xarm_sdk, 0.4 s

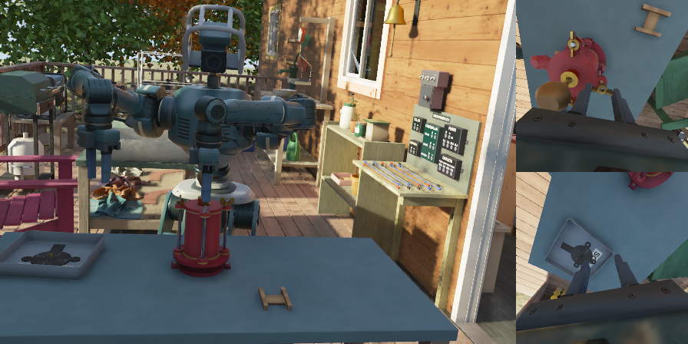R 581 -143 245, 0 0 -100, 47 88 0, 45. L 562 127 224, 0 0 -100, 96 30 0, 37. Base. Camera 1737 418 587, -96 -14 -24, -16 98 7
right.set_servo_cartesian([580.9, -143.4, 245.3, -179.9, -0.1, 152.2])
right.set_gripper_position(345)
left.set_servo_cartesian([561.6, 127.4, 224.0, 179.9, 0.3, 107.2])
left.set_gripper_position(284)
base.move(0.0, 0.0, 0.0)

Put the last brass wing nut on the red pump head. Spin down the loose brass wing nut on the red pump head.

right.set_servo_cartesian([580.8, -143.5, 245.3, -179.9, -0.1, 152.0])
left.set_servo_cartesian([559.6, 126.5, 203.9, 179.9, 0.3, 106.5])
left.set_gripper_position(207)
base.move(-0.1, 0.0, 0.0)
